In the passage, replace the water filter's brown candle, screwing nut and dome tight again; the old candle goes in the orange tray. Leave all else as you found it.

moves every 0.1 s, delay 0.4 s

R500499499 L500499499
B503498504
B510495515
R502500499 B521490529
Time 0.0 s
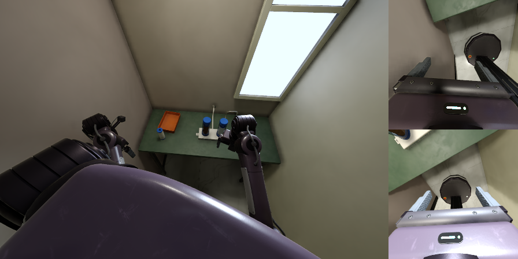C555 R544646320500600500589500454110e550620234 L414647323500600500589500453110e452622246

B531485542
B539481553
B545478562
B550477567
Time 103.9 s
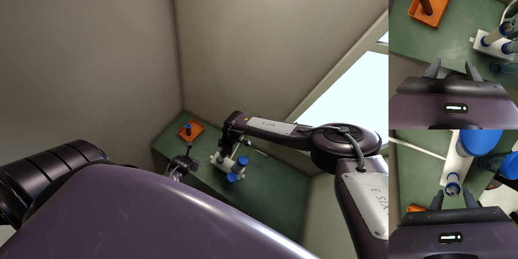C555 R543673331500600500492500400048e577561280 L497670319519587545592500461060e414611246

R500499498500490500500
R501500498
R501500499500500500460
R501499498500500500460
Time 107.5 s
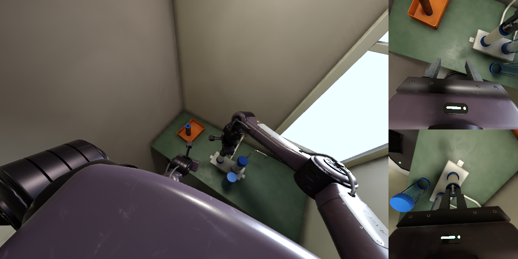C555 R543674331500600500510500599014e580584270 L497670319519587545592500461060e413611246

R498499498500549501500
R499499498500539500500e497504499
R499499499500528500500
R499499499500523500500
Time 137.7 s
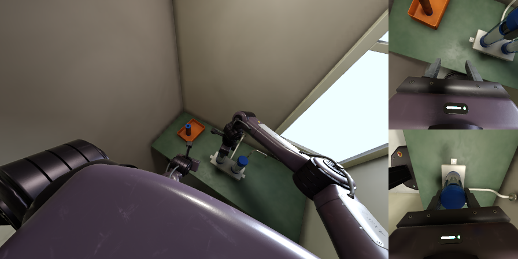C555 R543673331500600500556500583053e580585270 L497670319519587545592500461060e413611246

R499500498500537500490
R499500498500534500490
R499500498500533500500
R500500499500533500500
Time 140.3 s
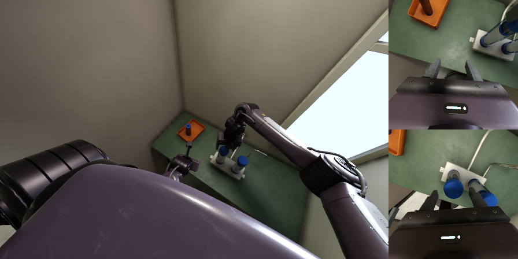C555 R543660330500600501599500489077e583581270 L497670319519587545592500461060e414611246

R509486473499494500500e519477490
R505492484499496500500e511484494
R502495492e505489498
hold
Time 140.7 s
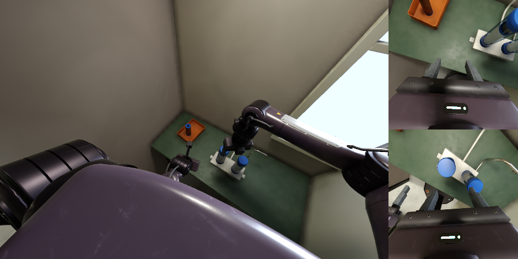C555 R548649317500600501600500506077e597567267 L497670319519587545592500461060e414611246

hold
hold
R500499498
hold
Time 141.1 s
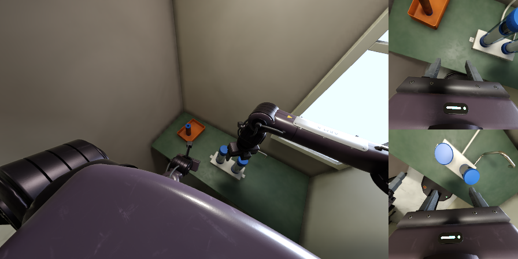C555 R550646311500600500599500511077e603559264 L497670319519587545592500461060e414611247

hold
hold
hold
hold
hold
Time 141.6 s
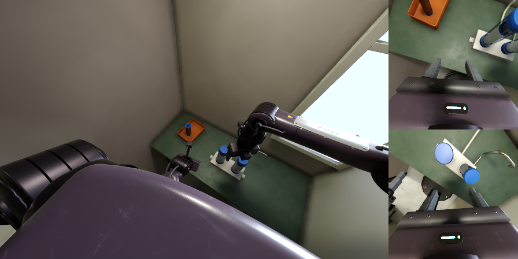C555 R550646310500600500599500511077e603559264 L497670319519587545592500461060e413611247

hold
hold
hold
hold
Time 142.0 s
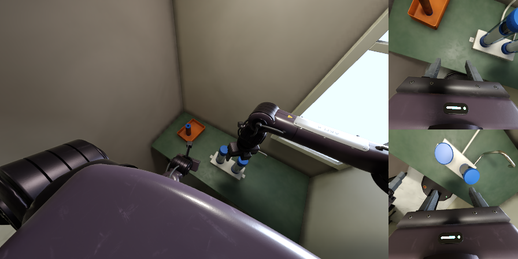C555 R550646310500600500599500511077e603559264 L497670319519587545592500461060e414611247

hold
hold
hold
hold
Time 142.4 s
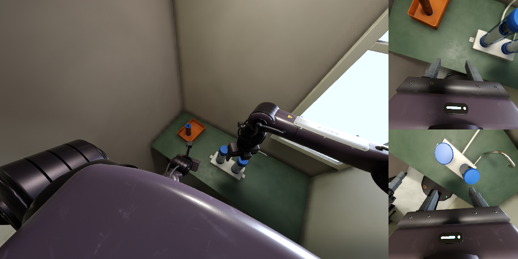C555 R550646310500600500599500511077e603559264 L497670319519587545592500461060e414611247

done
